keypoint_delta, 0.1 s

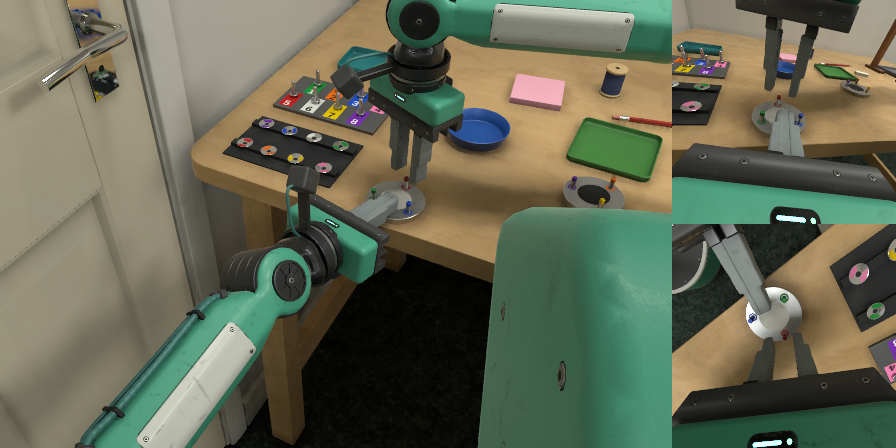R 89 494 647, 0 100 0, -62 0 79, 24. L 59 518 600, 64 15 76, 76 0 -64, 0. Camera 1339, 0 68 74, 100 0 0

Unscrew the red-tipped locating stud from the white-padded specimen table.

R500501501500499499500499499 L499506501504504497497504502
